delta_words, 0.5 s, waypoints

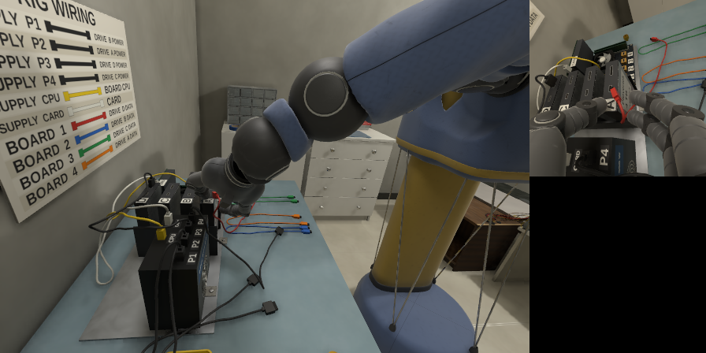R -87 265 458, -35 67 66, 91 41 7, 28, tips 0 -26 177, 15 24 178, -15 25 178. Base. Camera 1231, 3 41 91, 100 -7 0

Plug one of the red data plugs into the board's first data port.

R left 1 down 1 away 1 close 10t500505500i500494500m500496500 B500500500
